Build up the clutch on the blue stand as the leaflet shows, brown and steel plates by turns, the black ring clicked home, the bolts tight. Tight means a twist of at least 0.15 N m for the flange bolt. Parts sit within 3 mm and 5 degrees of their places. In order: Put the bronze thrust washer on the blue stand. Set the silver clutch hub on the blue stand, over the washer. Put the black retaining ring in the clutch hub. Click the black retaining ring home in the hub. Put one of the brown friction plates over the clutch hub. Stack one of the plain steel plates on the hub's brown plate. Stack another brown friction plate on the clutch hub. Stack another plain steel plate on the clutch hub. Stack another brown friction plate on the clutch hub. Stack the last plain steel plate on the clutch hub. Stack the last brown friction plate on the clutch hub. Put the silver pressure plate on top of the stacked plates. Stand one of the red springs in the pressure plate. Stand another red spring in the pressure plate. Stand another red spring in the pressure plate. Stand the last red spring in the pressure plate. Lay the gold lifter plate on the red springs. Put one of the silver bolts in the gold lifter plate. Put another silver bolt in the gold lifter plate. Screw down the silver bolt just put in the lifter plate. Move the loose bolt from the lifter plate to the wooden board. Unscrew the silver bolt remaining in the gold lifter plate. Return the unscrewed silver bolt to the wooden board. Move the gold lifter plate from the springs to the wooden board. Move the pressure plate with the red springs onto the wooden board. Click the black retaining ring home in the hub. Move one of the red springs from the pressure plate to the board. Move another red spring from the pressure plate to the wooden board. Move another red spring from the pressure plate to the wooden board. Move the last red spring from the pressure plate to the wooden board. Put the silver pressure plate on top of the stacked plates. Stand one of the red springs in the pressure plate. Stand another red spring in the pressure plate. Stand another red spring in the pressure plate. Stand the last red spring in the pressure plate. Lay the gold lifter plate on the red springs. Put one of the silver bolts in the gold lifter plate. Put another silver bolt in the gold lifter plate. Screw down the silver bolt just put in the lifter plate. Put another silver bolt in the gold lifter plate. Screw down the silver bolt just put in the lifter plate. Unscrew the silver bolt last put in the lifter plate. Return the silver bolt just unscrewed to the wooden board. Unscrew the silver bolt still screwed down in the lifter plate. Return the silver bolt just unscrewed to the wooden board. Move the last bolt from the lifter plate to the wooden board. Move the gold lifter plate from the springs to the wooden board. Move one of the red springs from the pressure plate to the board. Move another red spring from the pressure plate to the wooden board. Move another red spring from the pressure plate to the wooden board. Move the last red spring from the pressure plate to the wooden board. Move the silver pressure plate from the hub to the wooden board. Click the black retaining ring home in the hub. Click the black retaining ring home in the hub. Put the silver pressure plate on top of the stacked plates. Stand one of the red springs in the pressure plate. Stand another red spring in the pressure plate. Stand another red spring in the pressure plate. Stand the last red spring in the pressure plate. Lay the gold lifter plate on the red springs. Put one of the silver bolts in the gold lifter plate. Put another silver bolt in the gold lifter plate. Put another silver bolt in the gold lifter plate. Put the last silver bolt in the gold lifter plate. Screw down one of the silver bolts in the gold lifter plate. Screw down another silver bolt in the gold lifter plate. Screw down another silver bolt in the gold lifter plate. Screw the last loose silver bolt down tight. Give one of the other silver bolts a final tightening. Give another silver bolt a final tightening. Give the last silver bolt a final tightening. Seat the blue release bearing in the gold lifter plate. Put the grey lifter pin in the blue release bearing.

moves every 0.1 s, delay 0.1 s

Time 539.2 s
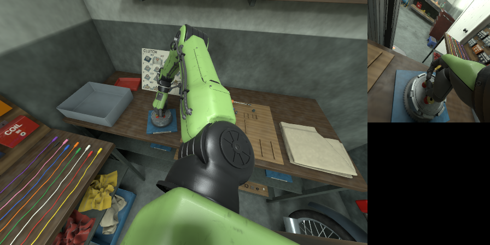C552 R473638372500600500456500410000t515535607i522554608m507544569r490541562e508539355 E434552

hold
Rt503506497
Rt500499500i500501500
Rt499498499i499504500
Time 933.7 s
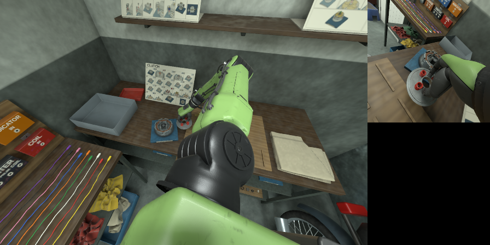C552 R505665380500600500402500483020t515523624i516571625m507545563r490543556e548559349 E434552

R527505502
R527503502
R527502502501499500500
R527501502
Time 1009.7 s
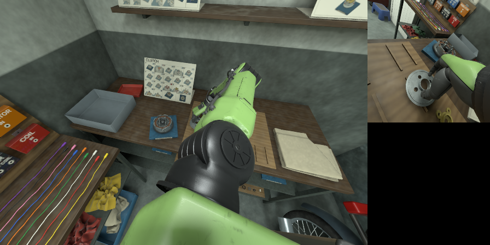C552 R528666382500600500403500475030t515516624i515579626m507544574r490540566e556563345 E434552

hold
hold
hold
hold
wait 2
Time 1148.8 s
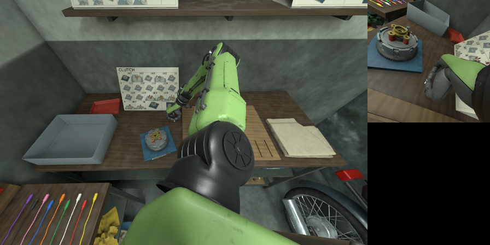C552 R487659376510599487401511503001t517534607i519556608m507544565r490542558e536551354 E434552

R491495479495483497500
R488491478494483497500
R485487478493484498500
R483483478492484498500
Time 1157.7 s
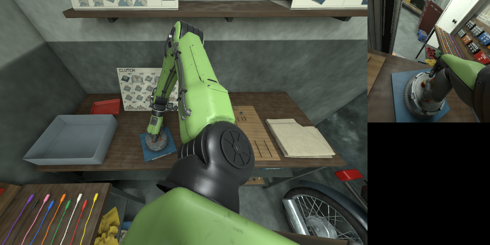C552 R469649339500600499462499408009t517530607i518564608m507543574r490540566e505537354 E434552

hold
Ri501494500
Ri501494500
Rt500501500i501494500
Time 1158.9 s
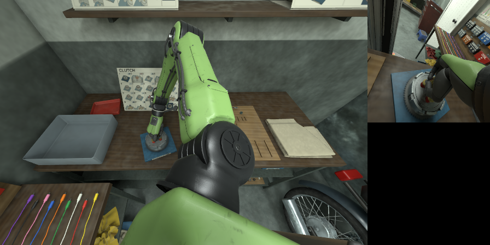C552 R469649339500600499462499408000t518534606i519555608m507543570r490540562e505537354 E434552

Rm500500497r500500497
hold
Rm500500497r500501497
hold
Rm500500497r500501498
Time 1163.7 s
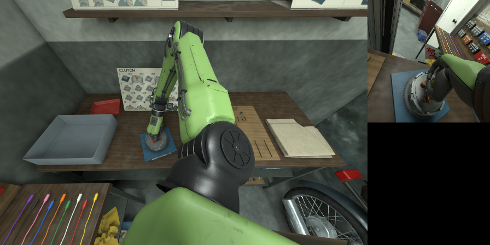C552 R468649339500600499462500408000t516535607i520554609m507544571r490540563e505537354 E434552

Rt501499499i500502500
Rt501498499i499505500
Ri500505500
Rt496498500i503503500
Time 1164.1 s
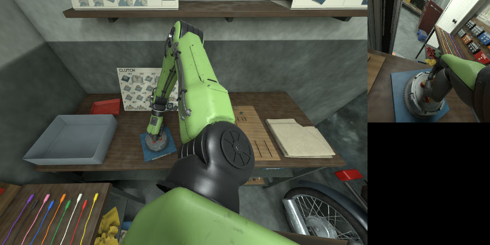C552 R469649339500600499462499408001t518534606i519556608m507544571r490540563e505537354 E434552

Rt493500500i507499500
R500500500t490501500i508497500
Rt493502500i506496500
Rt497504500i501495499
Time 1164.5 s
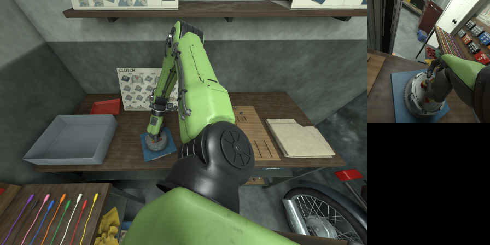C552 R469649339500600499462499408002t512533606i525558608m507544571r490540563e505537354 E434552

Rt503506499i497493498
Rt505508498i495492497
Rt506505499
hold
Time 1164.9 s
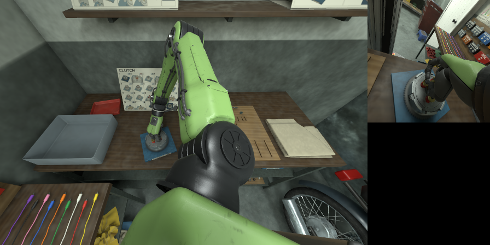C552 R469649339500600499462499408000t510537606i526553608m507544571r490540563e505537354 E434552

Rt506504498i497495497
Ri496495497
Rt506504497
Ri496495496
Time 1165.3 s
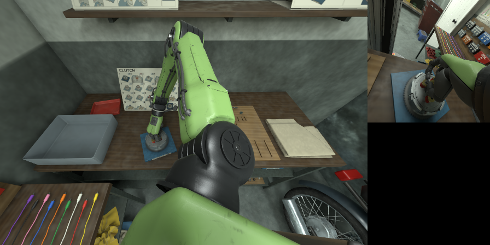C552 R468649339500600499462499408000t513536607i524553609m507544571r490540563e505537354 E434552

Rt505505497
hold
Rt504506497i500495497
Rt502505497i500495497
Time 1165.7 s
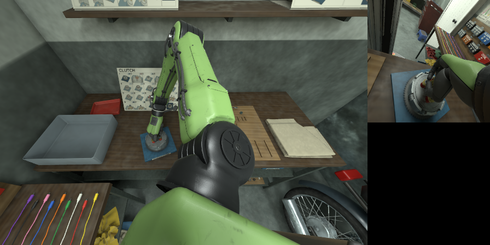C552 R469649339500600499462500408000t517535607i520554609m507544571r490540563e505537354 E434552

Rt502502498i500499498
Rt502498499i499504499
Ri499505499
Rt500497500
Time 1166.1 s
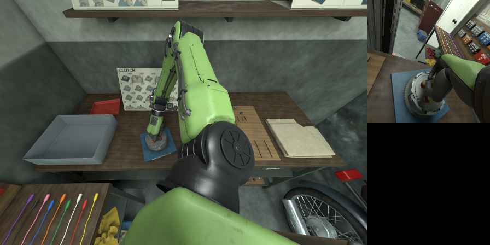C552 R469649339500600499462500408000t518535606i519555608m507544571r490540563e505537354 E434552

Ri500502500
Rt499499500
Ri501500501
Ri500501500m500500501
Ri499503500m499500503r500500502
Rm499500504r500500503
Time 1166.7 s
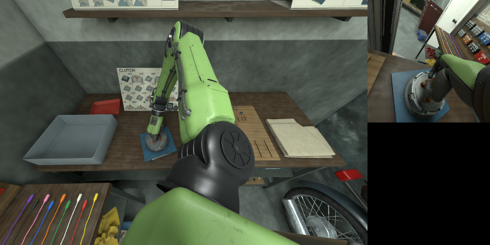C552 R469649339500600499462499408004t518532606i519560608m507544571r490540563e505537354 E434552

Rt499498501i499504500
Rm500500501
hold
Rt500499500
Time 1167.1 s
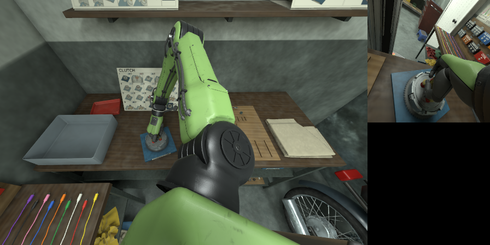C552 R469649339500600499462499408008t517530607i518564608m506543574r490540566e505537354 E434552

hold
R501501500
hold
hold
R500500499
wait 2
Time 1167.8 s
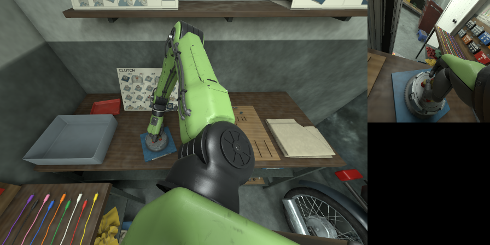C552 R469650339500600499462500408009t518530606i518564608m506543574r490540566e505537354 E434552

R500500500
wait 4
R500501500
hold
hold
hold
R500499499
R499499499
R499499500
R499499500
R499498500
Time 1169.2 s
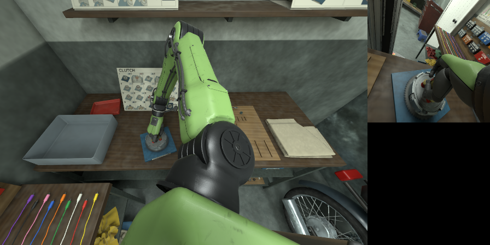C552 R469650339500600499462500408009t518530606i518564608m506543574r490540566e505537354 E434552

hold
hold
hold
R499500500t500505500i501495500
hold
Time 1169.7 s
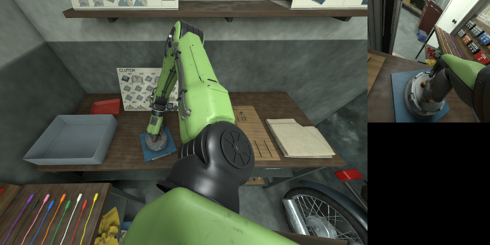C552 R468649339500600499462499408009t518530606i518564608m506543574r490540566e505537354 E434552

Ri501495500
Ri500495500
Rt500496500i500495500
Ri500495500
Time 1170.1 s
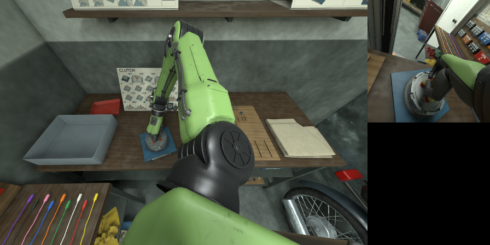C552 R468649339500600499462500408001t517534607i519558608m506543574r490540566e505537354 E434552

Ri501495500
Rt500501499i500499499
Rt500504499i500498498m500500499r500500499
Rt501507497i501496496m500500497r500500497
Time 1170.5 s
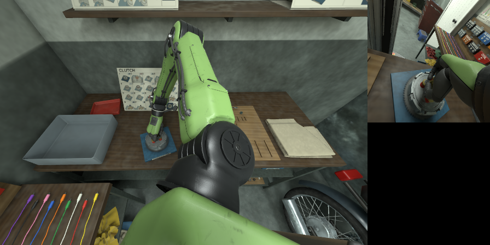C552 R468649339500600499462500408002t517532606i519554608m506543574r490540566e505537354 E434552

Rt500507497i501494496
Rm500500497r500500497
Rt500503499i501496499m500500497r500500497
Rt501503500i501496500m500500497r500500497
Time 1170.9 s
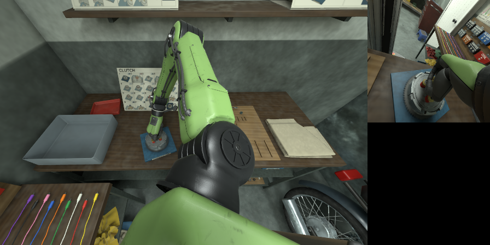C552 R468649339500600500462500408000t518538603i520550605m506543570r490540563e505537354 E434552

Rt500502503i500501503m500500504r500500504
Ri499501502
Rt500504501
Rt500504500
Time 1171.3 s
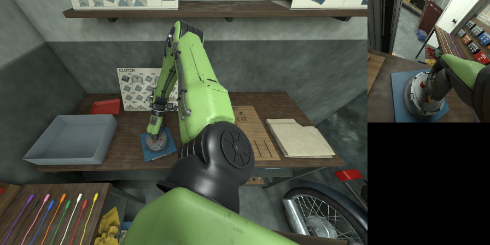C552 R468649339500600499462500408000t518539606i520551607m506543573r490540566e505537354 E434552

Rt500501499i500498499
Rt501503498i501496498m500500498r500500498
R500500500t501506496i501493496m500500497r500500497
Rm500500497
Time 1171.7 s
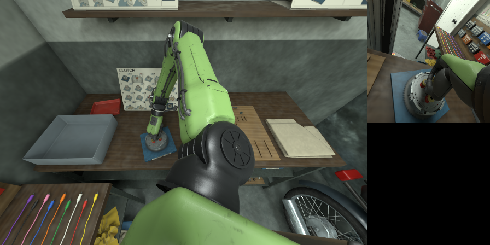C552 R468649339500600499462500408000t518540606i519551607m506543573r490540565e505537354 E434552

Rm500500497r500500497
Rm500500497r500500497
Rm500500497
Rm500500497r500500497
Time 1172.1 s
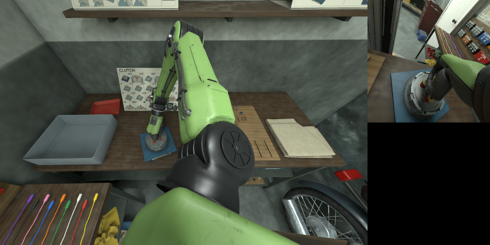C552 R468649339500600499462499408000t518540606i519550607m507543569r490540561e505537354 E434552

Rt501505497i501496497m500500499r500500499
Rt501500499i500503499m500500502r500500502
Rt500493502i499510501m500498504r500500505
Rt500491501i498512501m500500507r500500506
hold
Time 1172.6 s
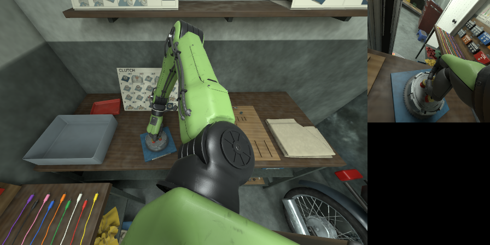C552 R468649339500600499462499408000t518537606i519556607m507542570r490540563e505537354 E434552

Rt500494500
Rt500498500
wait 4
R500501500
R500501500501501500500
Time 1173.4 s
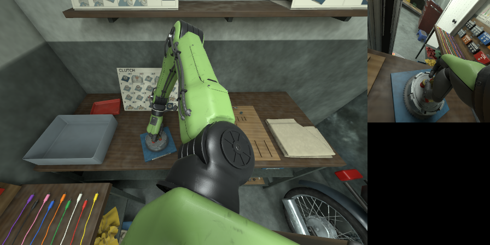C552 R468649339500600499462499408007t518531606i518563608m507543574r490540566e505537354 E434552

R501502500
hold
hold
hold
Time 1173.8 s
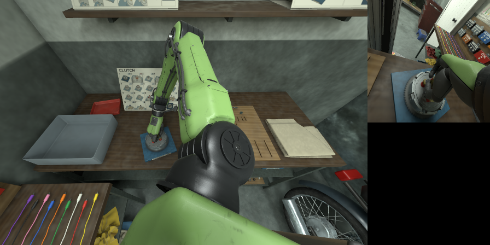C552 R469650339500600500461500408007t518531606i518563608m507543574r490540566e505537354 E434552

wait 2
Rt500504500i501496500
Rt500505500i501495500
hold
Ri500495500
Ri500495500
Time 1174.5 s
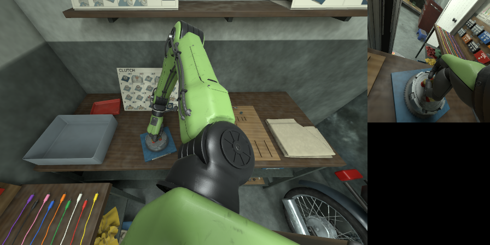C552 R469650339500600500461500408001t518535606i519558608m507543574r490540566e505537354 E434552

Rt500497500i500495500
Rt500499499i500499499
Rt500502498i500498498m500500498r500500498
Ri500498498m500500497r500500497
Rt500503499i500496498m500500497
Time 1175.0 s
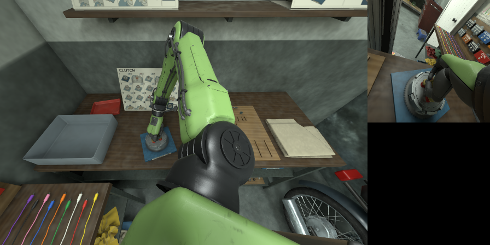C552 R469650339500600500461500408000t518534606i519555608m507543574r490540566e505537354 E434552

Rt500504499i501495498m500500497r500500497
Rm500500497r500500497
Rm500500497
Rm500500497r500500497
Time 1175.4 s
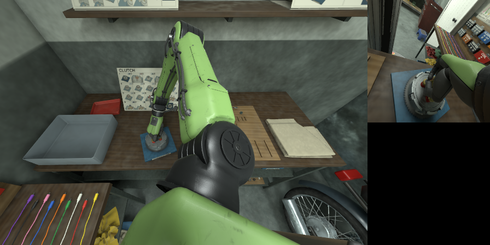C552 R469650339500600500461500408000t518535606i519555608m507543570r490540562e505537354 E434552

Rm500500497
Rm500500497r500501497
hold
Rm500500497r500501498
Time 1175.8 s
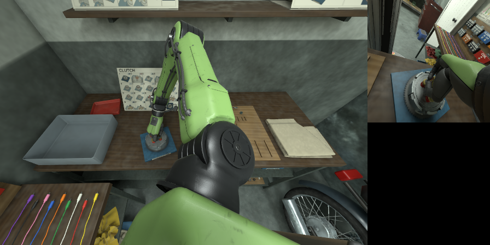C552 R468650339500600500461500408000t518535606i519555608m507543566r490541558e505537354 E434552

hold
hold
Rm500501499r500501499
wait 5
Rt500503499i500499499m500500501r500500501
Rt500498500i500504500m500500502r500499502
Rt499498500i501505500m500500503r500499503
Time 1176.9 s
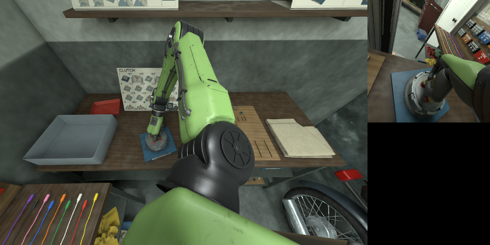C552 R468650339500600500461500408000t518535606i519555608m507544563r490542556e505537354 E434552

Rt496498500i504503500m500500503
Rt493500500i507500500r500500502
Rt492501500i508497500m500500502
Rt494502500i504496500r500500502
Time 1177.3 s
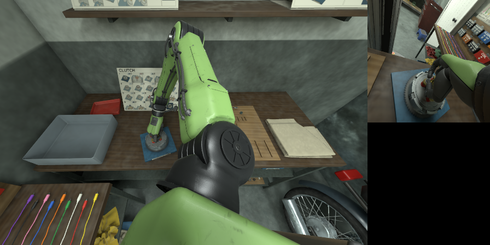C552 R469650339500600500461500408003t514533606i523559608m507544566r490542559e505537354 E434552

Rt499504499i501495499m500500502
Rt503506499i496493498
Rt505507498i495492497
Rt505504499i496494498r500500501
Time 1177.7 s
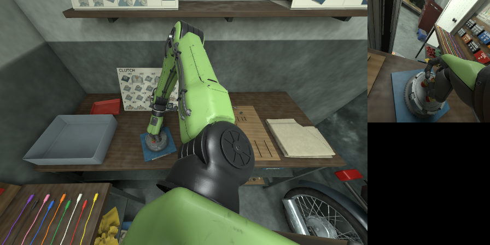C552 R469650339500600500461500408000t510537605i526554607m507544568r490542561e505537354 E434552

Ri497495498
Rt506504498i497495497m500500501
hold
Rt506505497i497495496
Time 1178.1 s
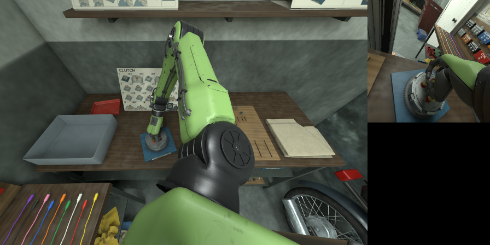C552 R469650339500600500461500408000t512536607i524554608m507544569r490542562e505537354 E434552

Ri496495497
Rt505505497
Rt505506497i498495497
hold
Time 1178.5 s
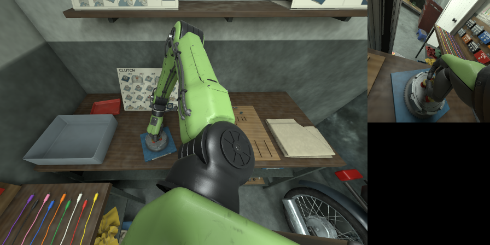C552 R468650339500600500461500408000t516535607i520555608m507544570r490542562e505537354 E434552

Rt502500499i499501499
Rt502498499i499504500
Ri499505500
Rt498498500i502504500
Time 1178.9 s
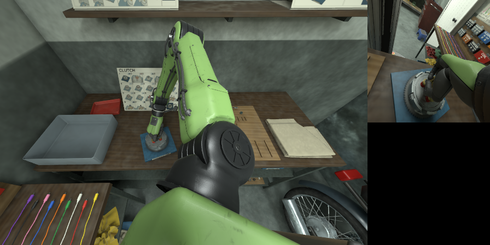C552 R469650339500600500461500408000t518535606i519556608m507544570r490542562e505537354 E434552

Rt494499500i506501500
Rt490501500i508498500
Rt491502500i507496500
Rt496503500i503495499
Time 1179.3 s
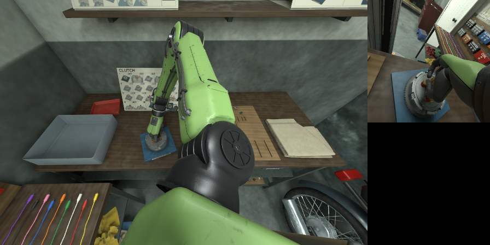C552 R469650339500600500461500408003t513533606i524559608m507544570r490542562e505537354 E434552

Rt502505499i499494498
Rt505507499i495492498
Rt506506499
hold
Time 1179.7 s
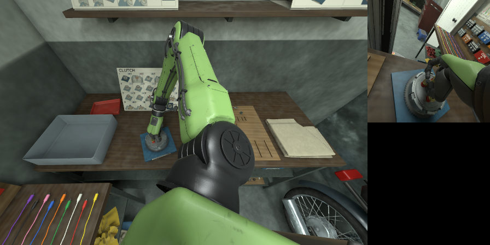C552 R469650339500600500461500408000t510537606i526553607m507544570r490542562e505537354 E434552

Ri497495497
Rt505505497
Rt505505497i496495496
Rt505505496
